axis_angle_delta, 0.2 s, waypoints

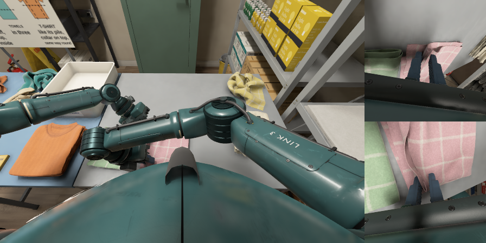R 310 118 850, 17 -40 -90, -2 -92 40, 15. L 438 121 846, -20 -61 -77, 6 -79 61, 16. Base. Head 0 53. Camera 104 0 1347, 61 0 -79, 0 -100 0

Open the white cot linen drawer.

right position: 0.0 1.1 0.1; rotation: 1.00 0.00 0.00 2.5; gripper: 2.0
left position: -0.1 0.8 0.1; rotation: 1.00 0.00 0.00 1.5; gripper: 2.0
base: 0.0 0.0 0.0
